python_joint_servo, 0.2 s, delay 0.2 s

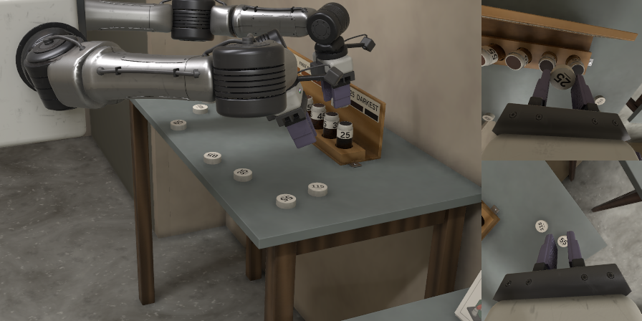R joints 109 59 -112 129 -112 83 -80, 467 -297 972, 38 -22 -90, -49 -87 0, 20. L joints 84 -6 -76 49 67 -90 51, 660 -74 951, 19 0 -98, -3 -100 0, 38. Torso joints 426. Base. Camera -158 -1482 1518, 35 84 -41, 92 -38 1
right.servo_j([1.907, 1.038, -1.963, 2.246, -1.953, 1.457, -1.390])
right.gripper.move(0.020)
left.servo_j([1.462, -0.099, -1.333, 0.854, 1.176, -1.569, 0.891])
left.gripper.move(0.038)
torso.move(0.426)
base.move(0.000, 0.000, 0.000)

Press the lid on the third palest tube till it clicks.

right.servo_j([1.905, 1.038, -1.964, 2.246, -1.956, 1.456, -1.388])
left.servo_j([1.468, -0.210, -1.337, 0.709, 1.157, -1.540, 0.905])
left.gripper.move(0.028)
torso.move(0.429)
